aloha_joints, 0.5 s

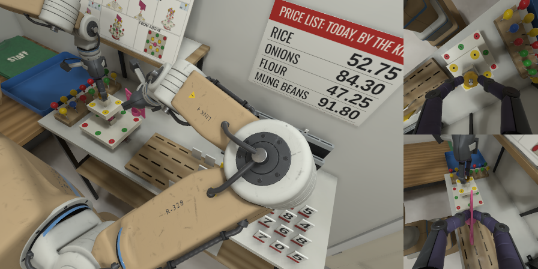R joints 141 36 -118 122 -26 19 -149, 369 -51 1161, 21 67 -72, 95 -30 0, 0, tips 0 -7 145, 0 8 146. L joints 135 6 -124 92 -60 43 53, 403 134 1070, 0 0 -100, 51 86 0, 24, tips 0 20 145, 0 -20 146. Torso joints 506. Base. Camera 31 -406 1617, 59 23 -77, 50 -86 12
[2.362, 0.111, -2.169, 1.606, -1.055, 0.747, 0.922, 0.19, 0.000, 0.020, 0.145, 0.000, -0.020, 0.146, 2.466, 0.631, -2.057, 2.128, -0.452, 0.332, -2.594, 0.00, 0.000, -0.007, 0.145, 0.000, 0.008, 0.146, 0.506, 0.000, 0.000, 0.000]

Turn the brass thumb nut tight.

[2.421, 0.074, -2.271, 1.629, -0.912, 0.788, -0.055, 0.07, 0.000, 0.000, 0.137, 0.000, 0.010, 0.132, 2.465, 0.631, -2.058, 2.129, -0.452, 0.330, -2.595, 0.00, 0.000, 0.004, 0.140, 0.000, -0.009, 0.137, 0.506, 0.000, 0.000, 0.000]
